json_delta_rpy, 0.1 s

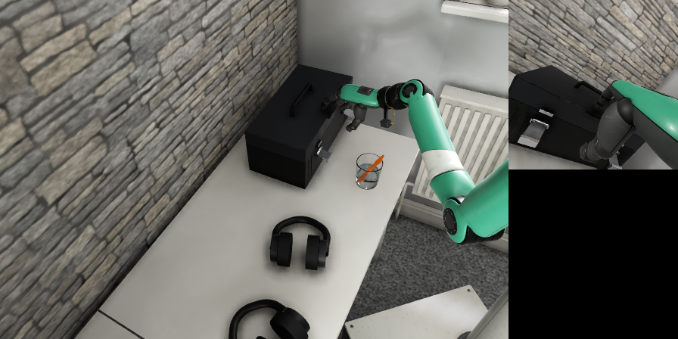R 149 -635 171, 26 -36 -90, 54 -72 44, 57, tips 21 5 153, 22 112 154, 9 55 93. Camera 590 283 1035, -11 -67 -74, -96 25 -9

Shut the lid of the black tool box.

{"arm": {"position": {"x": -5.2, "y": 4.9, "z": 14.6}}}
